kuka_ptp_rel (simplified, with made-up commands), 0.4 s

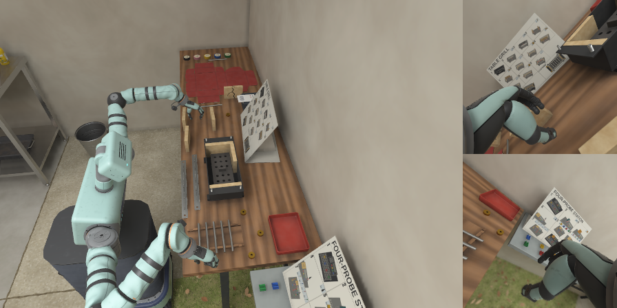R joints 103 104 -54 120 122 -109 97, 491 -351 1051, 0 0 -100, 94 -34 0, 31, tips 13 9 104, 13 69 105, 5 37 62. L joints 78 125 -61 100 133 -59 13, 485 524 998, 5 -1 -100, -100 2 -5, 38, tips 13 -14 105, 18 -65 105, 3 -65 105. Torso joints 124. Base. Camera 523 -783 2026, 9 69 -72, 99 -13 0

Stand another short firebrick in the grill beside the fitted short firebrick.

R: PTP_REL {A1 -0.02, A2 -0.05, A3 -0.02, A4 -0.05, A5 -0.03, A6 0.00, A7 -0.01}
L: PTP_REL {A1 2.80, A2 4.14, A3 -11.02, A4 -10.42, A5 14.28, A6 -3.62, A7 -20.41}
L: GRIP(38.3)
